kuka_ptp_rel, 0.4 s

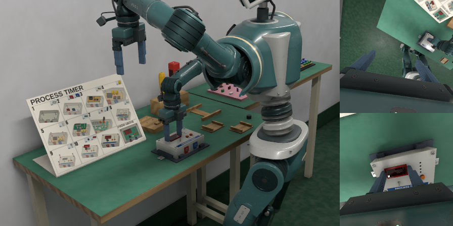R joints 66 9 -93 96 66 -85 105, 359 40 61, 1 1 -100, -28 -96 -1, 57. L joints 1 121 24 113 129 -98 33, 320 344 439, 0 0 -100, 0 -100 0, 110. Torso joints 451. Base. Camera -424 1418 818, 46 -80 -38, -87 -48 -4

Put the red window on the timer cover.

R: PTP_REL {A1 -0.37, A2 -0.42, A3 0.00, A4 -1.58, A5 0.87, A6 -0.38, A7 -0.60}
R: GRIP(46.7)
L: PTP_REL {A1 -0.15, A2 0.06, A3 0.02, A4 -0.14, A5 -0.01, A6 0.04, A7 -0.10}
